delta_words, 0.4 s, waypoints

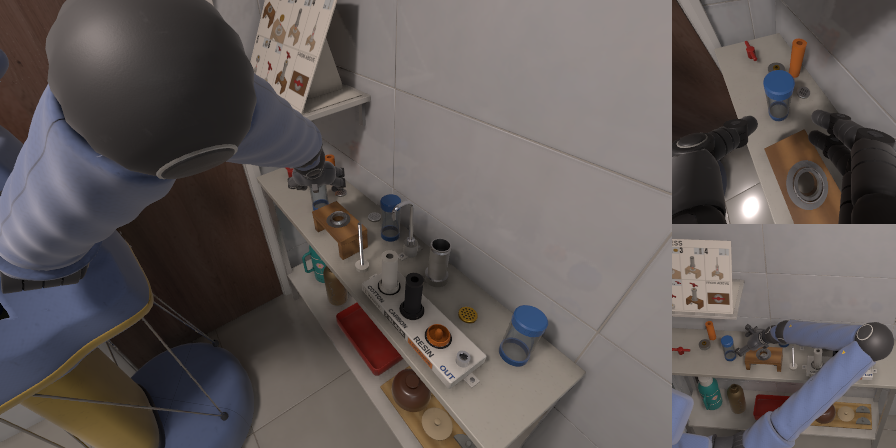R -103 554 834, -3 73 69, 100 -1 4, 70, tips 0 -47 177, 15 45 178, -15 45 178. Base. Camera 716, -6 65 76, 100 9 0

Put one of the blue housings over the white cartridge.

R left 13 down 24 away 56 ccw 1 open 1t500499500i500500500m500500500 B500500500
